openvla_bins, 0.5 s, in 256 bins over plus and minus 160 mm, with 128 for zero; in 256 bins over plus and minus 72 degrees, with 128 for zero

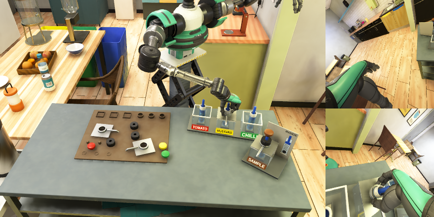R 329 14 1346, 4 79 62, 86 -34 38, 37, tips 16 16 124, 24 69 126, 7 68 125, -10 43 56, -22 41 51. L 683 -554 1477, 1 77 64, -65 -48 59, 96, tips 15 12 123, 21 -106 124, 4 -106 125, -13 -107 122, -28 -104 102. Base. Camera 985, -1 -77 -64

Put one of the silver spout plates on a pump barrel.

128 128 128 128 128 128 115 125 97 137 131 147 133 129 142 132 128 128 128 128 128 128 128 128 128 128 128 128 255 128 128 128 128 128 128 128 128 128 128 128 128 128 128 128 128 128 128
